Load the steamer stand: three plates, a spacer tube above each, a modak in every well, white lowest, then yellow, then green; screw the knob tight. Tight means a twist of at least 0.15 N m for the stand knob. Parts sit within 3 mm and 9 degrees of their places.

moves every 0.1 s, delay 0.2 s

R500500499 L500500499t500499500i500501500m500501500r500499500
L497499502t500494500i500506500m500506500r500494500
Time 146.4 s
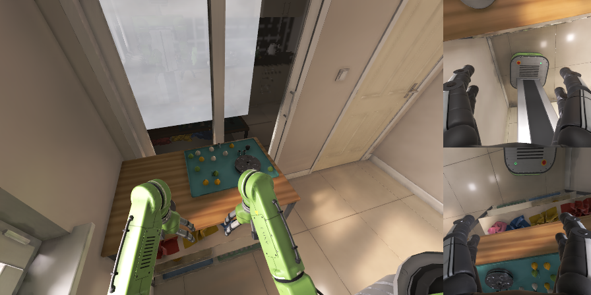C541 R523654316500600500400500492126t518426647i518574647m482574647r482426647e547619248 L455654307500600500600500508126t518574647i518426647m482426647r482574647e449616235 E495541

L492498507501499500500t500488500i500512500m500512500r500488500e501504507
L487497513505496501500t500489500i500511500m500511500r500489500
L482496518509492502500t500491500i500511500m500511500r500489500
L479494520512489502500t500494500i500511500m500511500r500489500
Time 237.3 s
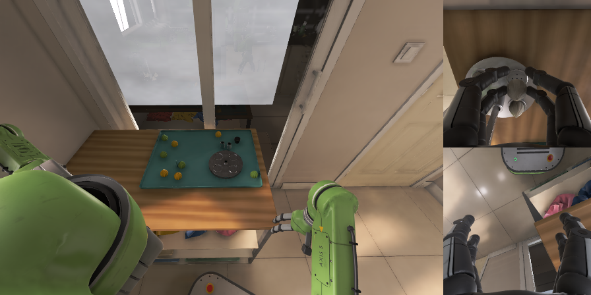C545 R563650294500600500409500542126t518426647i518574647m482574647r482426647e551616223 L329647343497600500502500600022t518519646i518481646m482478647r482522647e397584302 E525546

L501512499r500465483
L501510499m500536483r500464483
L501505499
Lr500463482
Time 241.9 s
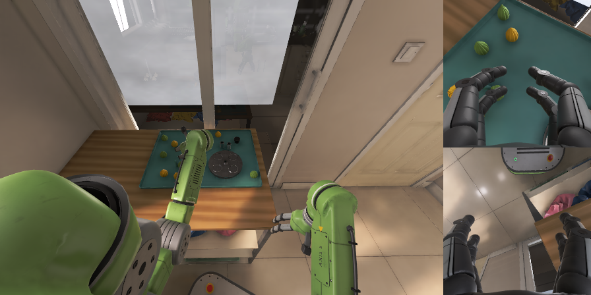C545 R563650294500600500409500542126t518426647i518574647m482574647r482426647e550616223 L460645388463575555584501554032t518524646i518476646m482476646r482524646e465621282 E525546

L554501496508513503500
L553501492509514503500
L548502486509513502500
L541501482508512502500
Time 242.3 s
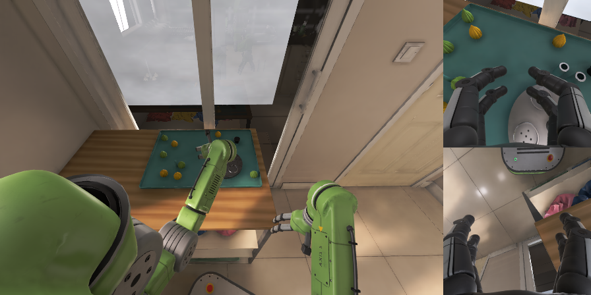C545 R563650294500600500409500542126t518426647i518574647m482574647r482426647e550616223 L484645388470566569592501539032t518524646i518476646m482476646r482524646e469624279 E525546

L529501483506509501500
L517501488503506500500
L507500494502503500500
L502500498
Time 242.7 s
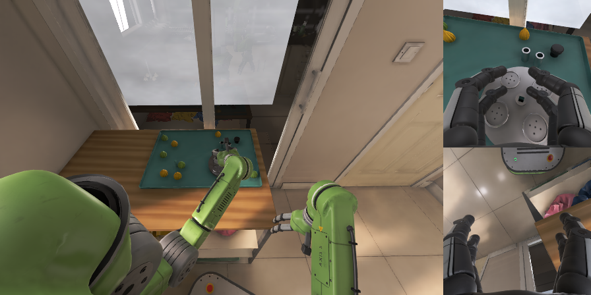C545 R563650294500600500409500542126t518426647i518574647m482574647r482426647e550616223 L502646383481557580597501523032t518524646i518476646m482476646r482524646e468627273 E525546

hold
hold
hold
hold
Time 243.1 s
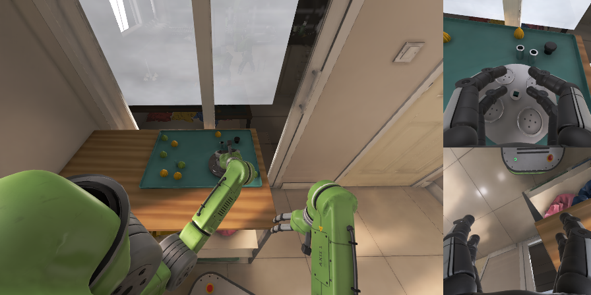C545 R563650294500600500409500542126t518426647i518574647m482574647r482426647e550616223 L504646381483556581598500520032t518524646i518476646m482476646r482524646e468628272 E525546

L499499499
L498499500
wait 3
L500504499
L500508499
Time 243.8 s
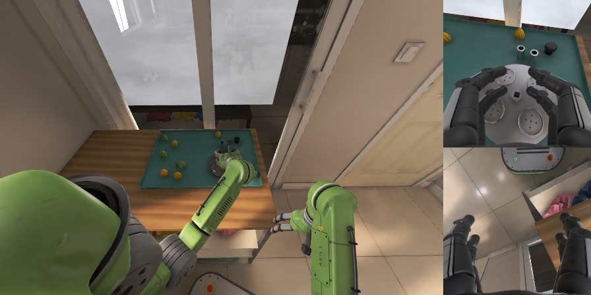C545 R563650294500600500409500542126t518426647i518574647m482574647r482426647e550616223 L504646381483556581598500520032t518524646i518476646m482476646r482524646e468628272 E525546

L499512499
L499514499
L500513499
L500510499
